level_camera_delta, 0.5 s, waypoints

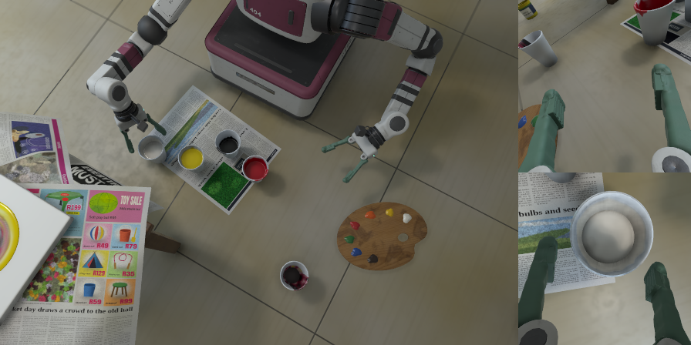R -369 1150 415, 22 91 -36, -85 0 -52, 100. L 227 1119 322, -78 37 -50, -50 9 86, 100. Camera 1245, -1 97 26, 100 1 0

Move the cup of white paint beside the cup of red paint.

R515535476500500500500 L500500500
